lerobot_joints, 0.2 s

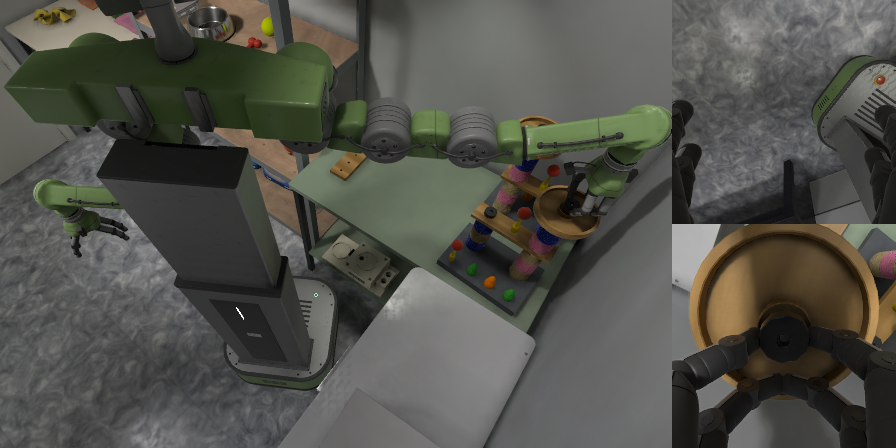R joints 91 83 -6 30 128 137 39, 73 -841 1140, 0 0 -100, 100 -3 0, 27, tips 18 -21 146, 18 23 146, -18 3 140, -18 -6 140. L joints 102 -19 31 94 130 135 148, 11 507 843, 0 0 -100, 51 -86 0, 126, tips 18 74 147, 18 -74 147, -18 -74 147, -18 74 147. Torso joints 773. Base. Camera -546 -357 1942, 53 9 -84, 12 -99 -3
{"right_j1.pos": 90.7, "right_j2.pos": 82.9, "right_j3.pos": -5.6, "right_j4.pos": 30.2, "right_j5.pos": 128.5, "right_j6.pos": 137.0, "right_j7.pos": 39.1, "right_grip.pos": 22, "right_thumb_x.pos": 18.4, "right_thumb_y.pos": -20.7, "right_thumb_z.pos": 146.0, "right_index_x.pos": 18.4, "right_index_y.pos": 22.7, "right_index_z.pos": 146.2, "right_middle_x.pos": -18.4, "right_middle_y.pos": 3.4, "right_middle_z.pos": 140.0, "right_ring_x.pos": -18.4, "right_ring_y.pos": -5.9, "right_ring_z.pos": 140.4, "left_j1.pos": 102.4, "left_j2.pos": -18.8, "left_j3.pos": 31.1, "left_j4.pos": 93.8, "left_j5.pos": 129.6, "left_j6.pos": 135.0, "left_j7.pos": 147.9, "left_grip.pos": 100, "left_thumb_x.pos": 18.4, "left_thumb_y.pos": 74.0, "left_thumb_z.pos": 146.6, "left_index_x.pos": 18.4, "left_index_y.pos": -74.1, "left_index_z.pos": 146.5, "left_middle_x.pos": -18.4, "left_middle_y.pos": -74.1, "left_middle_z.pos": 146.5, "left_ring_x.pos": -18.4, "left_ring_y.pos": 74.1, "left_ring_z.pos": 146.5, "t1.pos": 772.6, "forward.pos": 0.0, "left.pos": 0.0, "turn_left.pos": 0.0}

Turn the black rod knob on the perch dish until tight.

{"right_j1.pos": 91.4, "right_j2.pos": 81.2, "right_j3.pos": -5.7, "right_j4.pos": 34.1, "right_j5.pos": 125.5, "right_j6.pos": 141.0, "right_j7.pos": 65.0, "right_grip.pos": 10, "right_thumb_x.pos": 18.8, "right_thumb_y.pos": 16.8, "right_thumb_z.pos": 124.2, "right_index_x.pos": 18.4, "right_index_y.pos": -27.5, "right_index_z.pos": 113.2, "right_middle_x.pos": -18.4, "right_middle_y.pos": -26.0, "right_middle_z.pos": 119.2, "right_ring_x.pos": -18.4, "right_ring_y.pos": 24.6, "right_ring_z.pos": 118.9, "left_j1.pos": 102.4, "left_j2.pos": -18.8, "left_j3.pos": 31.1, "left_j4.pos": 93.8, "left_j5.pos": 129.5, "left_j6.pos": 135.0, "left_j7.pos": 148.0, "left_grip.pos": 100, "left_thumb_x.pos": 18.4, "left_thumb_y.pos": 74.0, "left_thumb_z.pos": 146.6, "left_index_x.pos": 18.4, "left_index_y.pos": -74.1, "left_index_z.pos": 146.5, "left_middle_x.pos": -18.4, "left_middle_y.pos": -74.1, "left_middle_z.pos": 146.5, "left_ring_x.pos": -18.4, "left_ring_y.pos": 74.1, "left_ring_z.pos": 146.5, "t1.pos": 772.6, "forward.pos": 0.0, "left.pos": 0.1, "turn_left.pos": 0.0}
